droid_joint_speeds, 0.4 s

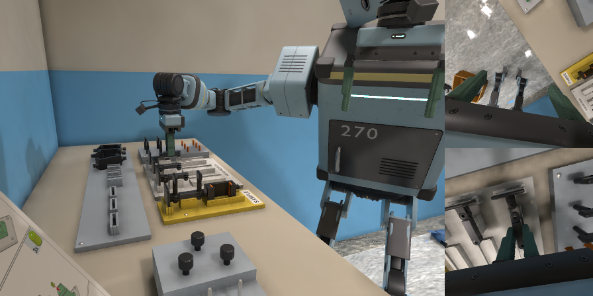R joints -15 66 61 116 80 -106 44, 303 -572 50, 0 -1 -100, -63 -78 0, 14. L joints 147 12 -86 94 115 -98 84, 432 -4 250, 0 0 -100, 0 -100 0, 110. Torso joints 341. Base. Camera 969 -13 300, -84 -47 -27, -49 87 2

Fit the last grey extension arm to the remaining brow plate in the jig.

[-0.15, 0.03, 0.03, -0.01, 0.01, 0.13, 0.01, 1.00, 0.00, 0.00, 0.00, 0.00, 0.00, 0.00, 0.00, 0.00, -0.001, 0.000, 0.000, 0.000]
